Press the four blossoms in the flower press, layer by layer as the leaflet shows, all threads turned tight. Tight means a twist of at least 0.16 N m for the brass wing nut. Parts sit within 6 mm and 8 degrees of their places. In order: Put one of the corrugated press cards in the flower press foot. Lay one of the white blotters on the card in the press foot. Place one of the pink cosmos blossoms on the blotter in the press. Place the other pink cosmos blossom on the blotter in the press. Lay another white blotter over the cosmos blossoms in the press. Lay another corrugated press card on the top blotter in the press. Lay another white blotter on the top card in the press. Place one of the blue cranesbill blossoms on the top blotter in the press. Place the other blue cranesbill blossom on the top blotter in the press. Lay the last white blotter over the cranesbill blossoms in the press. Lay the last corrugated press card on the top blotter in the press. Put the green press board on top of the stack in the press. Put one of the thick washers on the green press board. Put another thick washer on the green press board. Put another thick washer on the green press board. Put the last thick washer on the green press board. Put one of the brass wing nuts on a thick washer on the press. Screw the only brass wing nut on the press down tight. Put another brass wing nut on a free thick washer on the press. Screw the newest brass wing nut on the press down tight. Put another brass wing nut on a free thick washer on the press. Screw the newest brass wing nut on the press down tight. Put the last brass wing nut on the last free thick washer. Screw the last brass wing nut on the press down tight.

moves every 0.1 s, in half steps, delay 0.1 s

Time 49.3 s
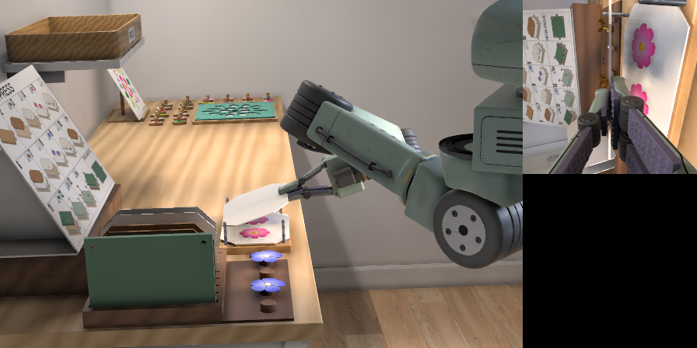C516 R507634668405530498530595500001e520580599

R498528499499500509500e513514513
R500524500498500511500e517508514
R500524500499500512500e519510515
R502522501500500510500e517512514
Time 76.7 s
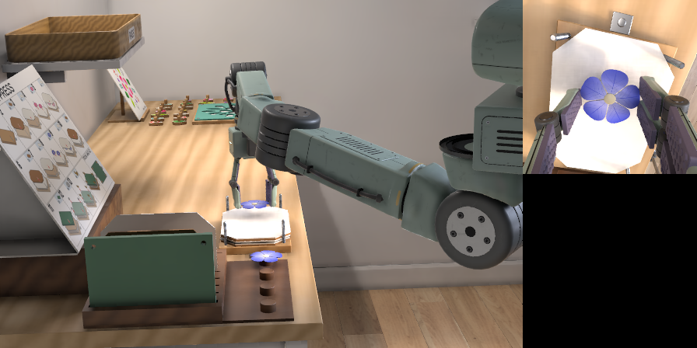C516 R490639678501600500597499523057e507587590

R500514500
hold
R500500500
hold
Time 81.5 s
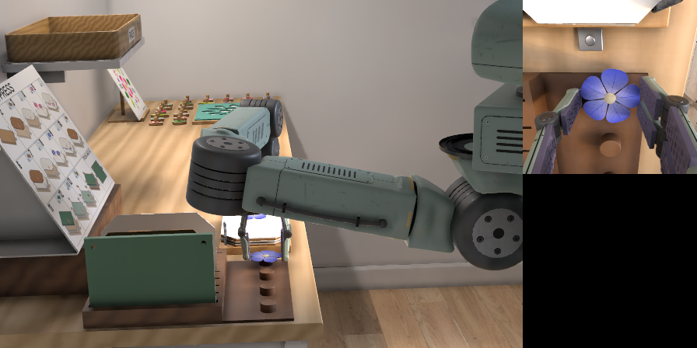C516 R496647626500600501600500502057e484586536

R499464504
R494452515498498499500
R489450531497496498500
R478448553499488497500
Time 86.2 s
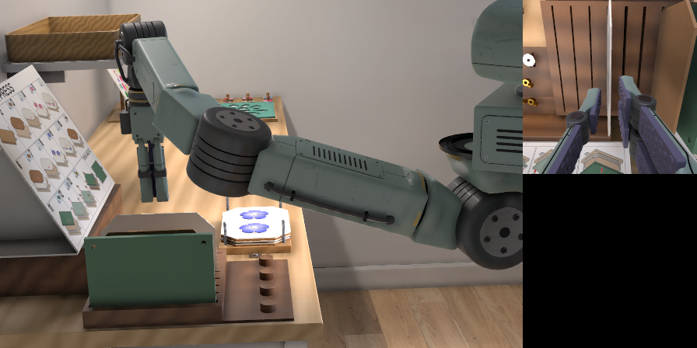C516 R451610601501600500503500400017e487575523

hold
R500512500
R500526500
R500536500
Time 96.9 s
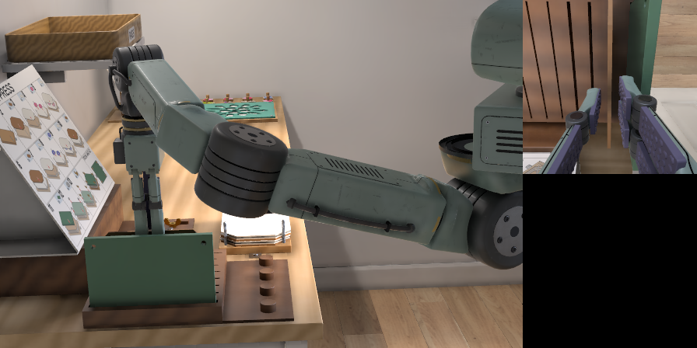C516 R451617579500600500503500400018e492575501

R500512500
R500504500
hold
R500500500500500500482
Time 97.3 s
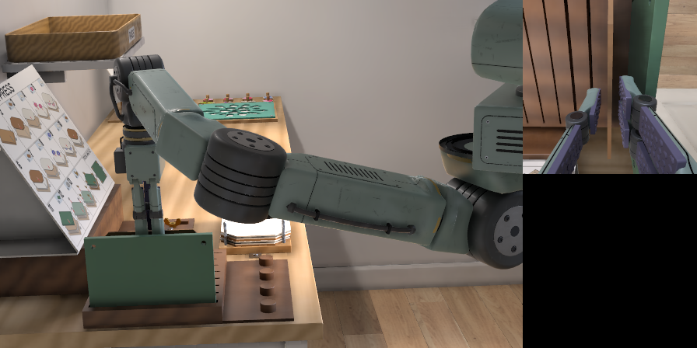C516 R451620579500600500503500400018e492577500

hold
hold
hold
hold
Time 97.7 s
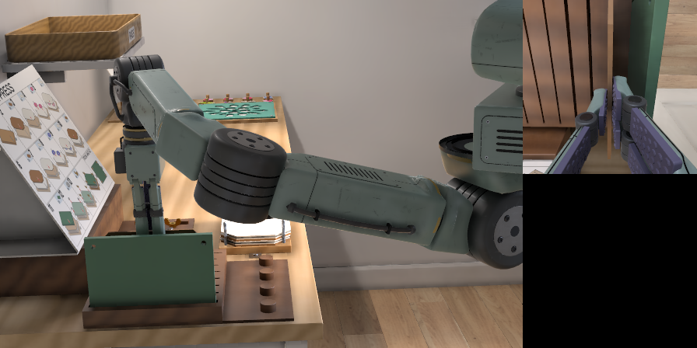C516 R451620579500600500503500400004e492577500

hold
hold
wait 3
R500480500
R502458501
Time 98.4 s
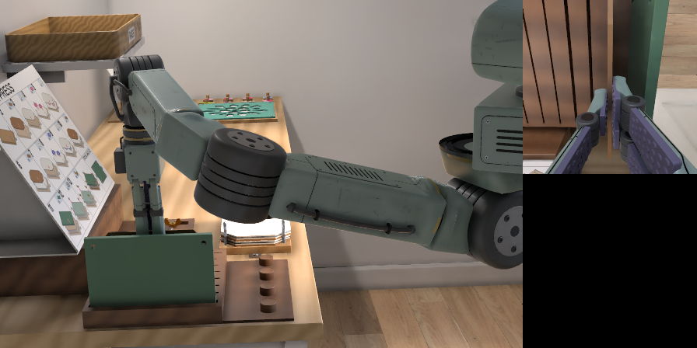C516 R451620579500600500503500400003e492577500

R503444509502496504500
R507444522504492508500
R514462543510484514500
R522482563516474523500
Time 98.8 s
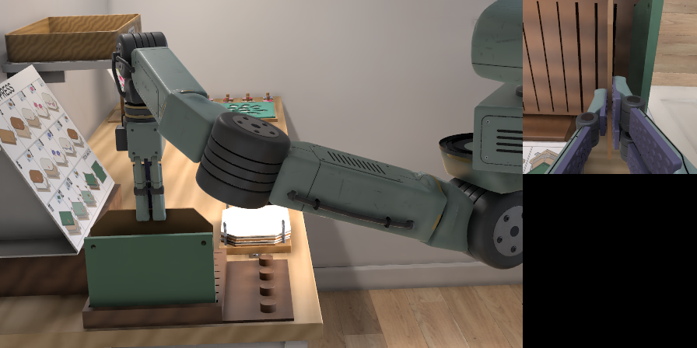C516 R452610581498600501506501400003e493572502

R528496577519468530500
R531498589522464532500e493504517
R534498593525464531500e487510530
R535502594527462531500e480522540
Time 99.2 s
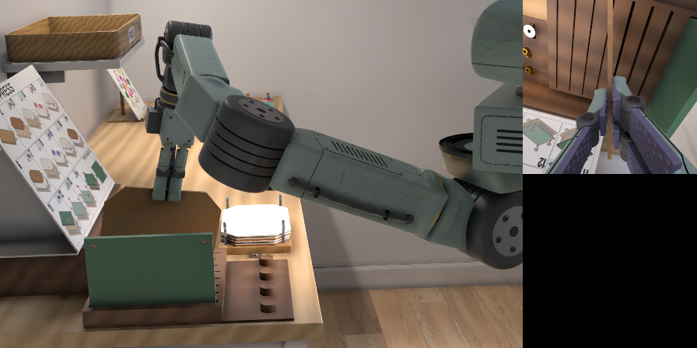C516 R459608599473596512528520406003e492570507

R539504589530460527500e483512549
R543508590534460525500e489498555
R545510591535462524500e487506569
R546512589536462522500e483522582
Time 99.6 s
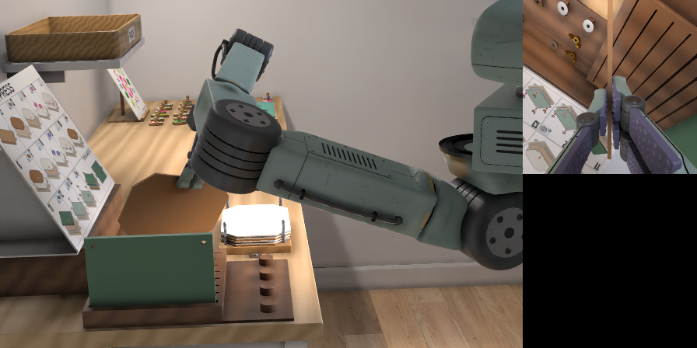C516 R466609616452586520545543422003e490571515

R547514588537462520500e489516594
R546512585534462521500e500500604
R549512584534462521500e511498616
R551516585533462522500e520500627
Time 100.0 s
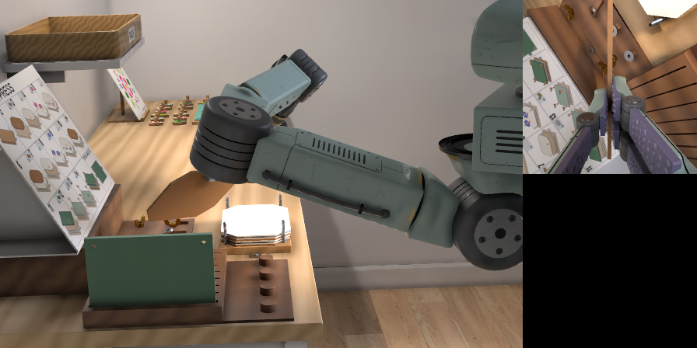C516 R476611635433571524554568450003e488573535

R559522584530462523500e535496640
R565524578526464522500e549498642
R571526570519466522500e559516641
R576532566513468521500e573518639
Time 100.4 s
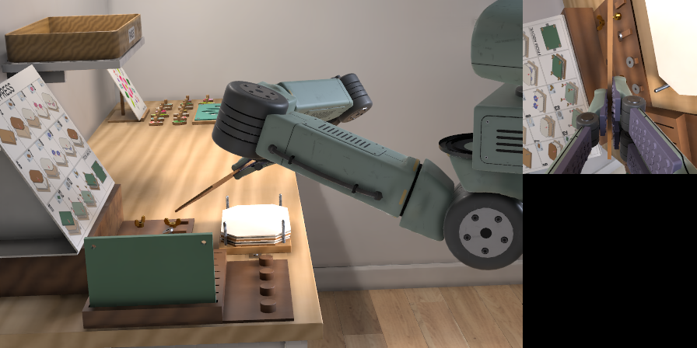C516 R488615653417554517551584481003e495573564

R573532557509472518500e584506622
R567526548509476516500e584502601
R550518534505484511500e568500571
R533514522503490507500e550494544
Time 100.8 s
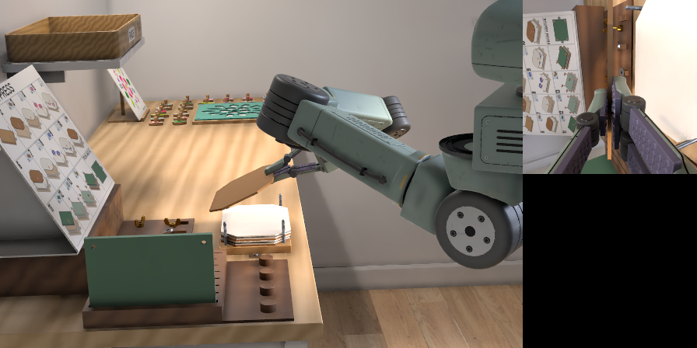C516 R504622666408539501539592499003e515575593

R515508510e525494520
R505502503500498500500
hold
R500500500500500500500
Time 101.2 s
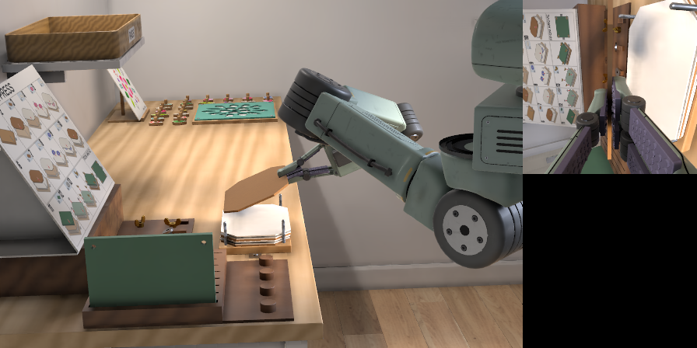C516 R507624668407537498537593501003e518575596

R500502500
R500512500499500504500
R499526497498500511500e511508512
R500538500500500514500e516514518
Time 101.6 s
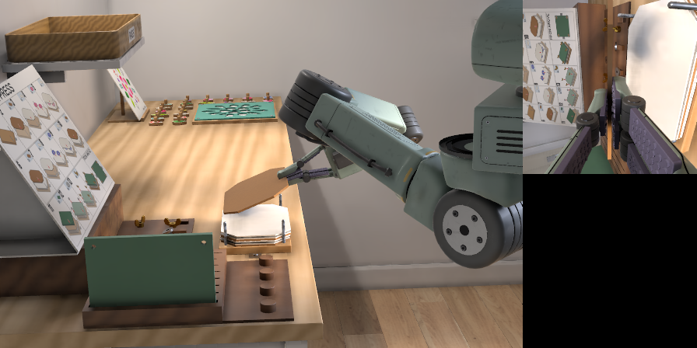C516 R507625668407535497535593501003e519575597

R500542500500502514500e516516518
R500538500499502512500e515516517
R498534499499500512500e516512516
R500530500499500512500e519512518
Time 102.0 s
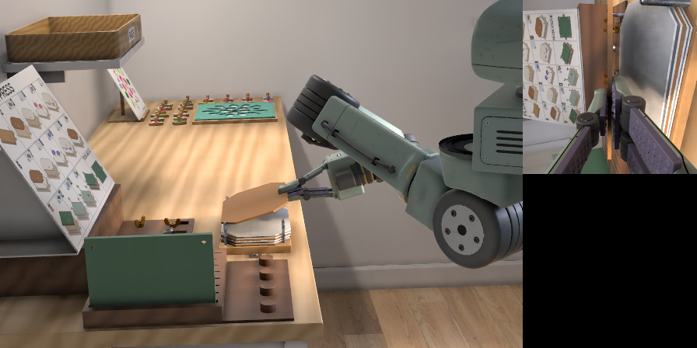C516 R507634668403526498526597500003e522578600

R500526500499500512500e518514517
R500522500499500512500e519510515
R500518500500500510500e515510513
Re509508508
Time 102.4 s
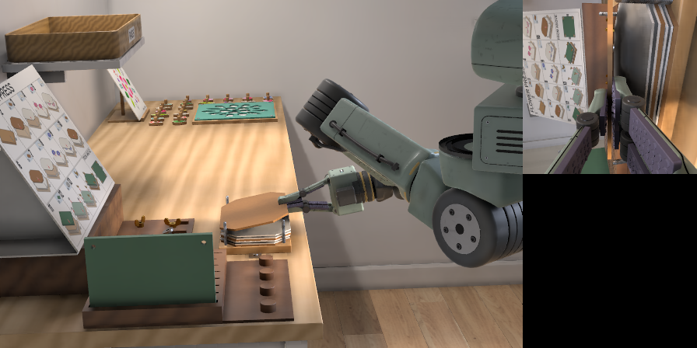C516 R507639668401517498517599500003e526581604

R500504500
R500500500
hold
R500498500500500500510
R500500500500500500507
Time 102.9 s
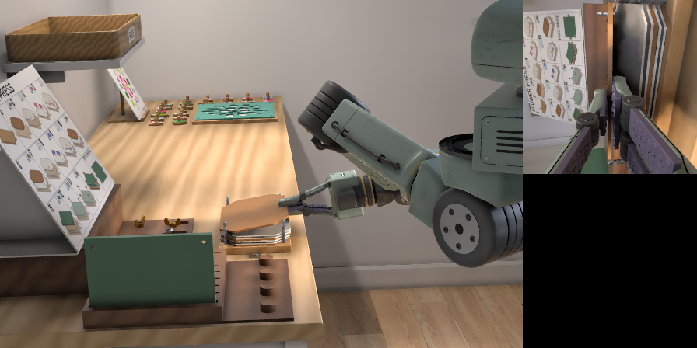C516 R507640668401516498516599500003e527582605

hold
R500500500
hold
hold
R517498500e519488508
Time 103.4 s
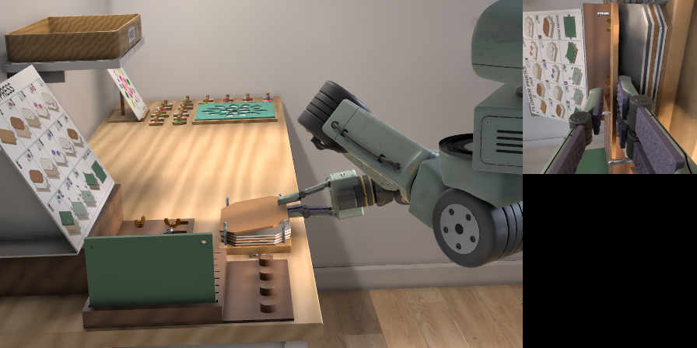C516 R507640668401516498516599500013e527582605

R534494499500500500515e530484513
R544490499498502499500e531480511
R538486494498504496500e521472502
R511478483496510488500
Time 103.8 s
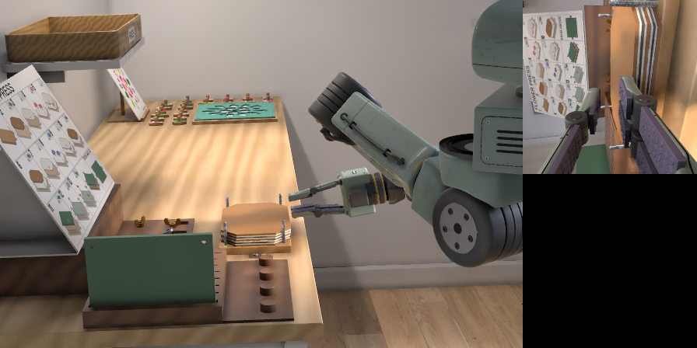C516 R514638668401516499516599500022e531579606

R480468469495516479500
R454458454493522471500e417422405
R443448445490528464500e387436370
R440446440489530463500e376462345
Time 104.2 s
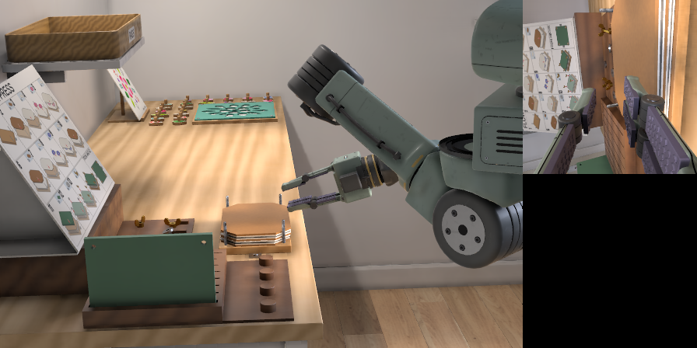C516 R509631661406533511532594492028e523566595

R439446437489532463500e383490331
R440446432486534464500e391520322
R441450426481534468500e405550327
R446460420478534473500e433554339
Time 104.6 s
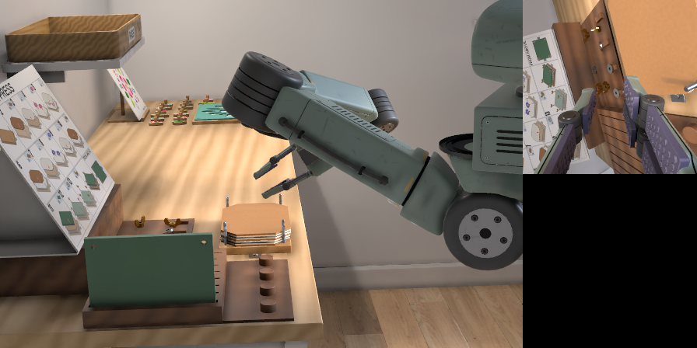C516 R495618644426561528553579469028e494566552

R448470414475536476500e463536344
R449476407472538481500e486520353
R452482404469538481500e499516366
R452486407468538483500e506520388
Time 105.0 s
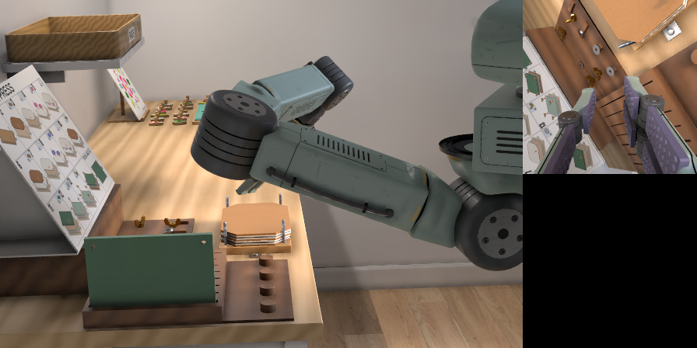C516 R486613628442575533552564444028e489570527

R453484405468538483500e510524400
R453484405468536483500
R452486404469536481500
R448488409470534480500
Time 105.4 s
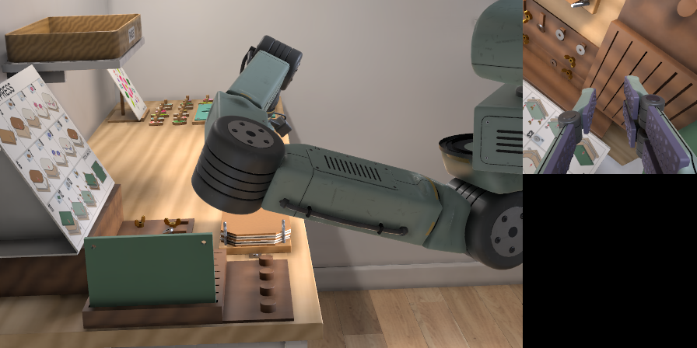C516 R475609605463589526537540416028e492576501

R444490409471534478500e514504461
R441490412471532478500e512496475
R439490412474530478500
R438490417474530478500
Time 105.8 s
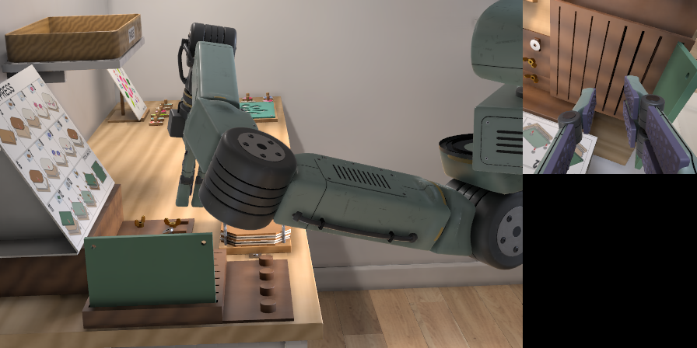C516 R465607588481597516522519404028e494576495

R442494422476528479500e503484507
R452502436481522482500e507470507
R463510451485516487500
R479520471490508493500
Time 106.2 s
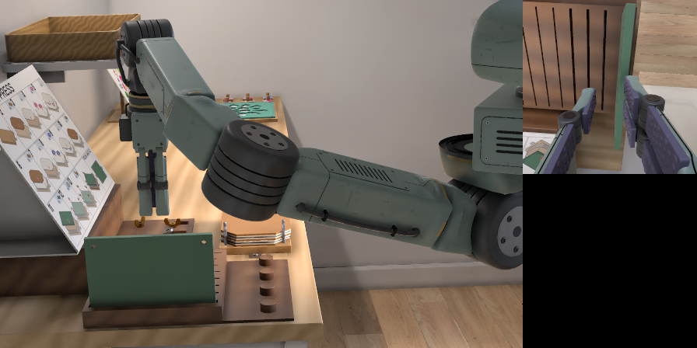C516 R454606573498600503506503400028e495574495

R491524492
R498516499497502501500
R500506500
hold
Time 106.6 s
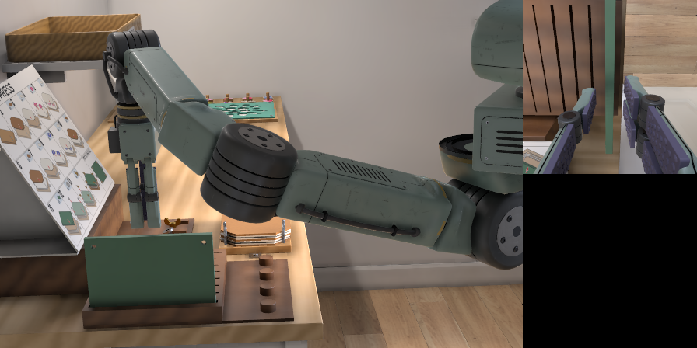C516 R452610570500600500502500400028e495575495

hold
R500514500
R500528500
R500536500
